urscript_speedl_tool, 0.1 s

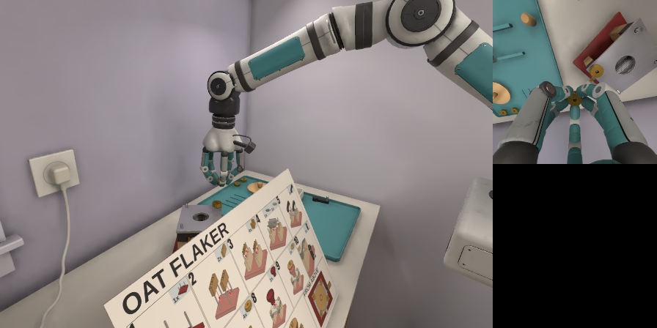R -58 312 694, -3 100 -1, -99 -3 12, 21, tips 0 -18 146, 17 -5 146, 11 15 146, -11 16 146, -18 -6 146. Base. Camera 1259, 1 36 93, 100 -4 0

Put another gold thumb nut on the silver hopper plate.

speedl(in_tool([0.097, 0.056, -0.016, 0.08, -0.01, -1.24]), a=5)
rq_move(245)
set_thumb([0.000, 0.000, 0.000])
set_index([0.000, 0.000, 0.000])
set_middle([0.000, 0.000, 0.000])
set_ring([0.000, 0.000, 0.000])
set_little([0.000, 0.000, 0.000])
set_base([0.000, 0.000, 0.00])
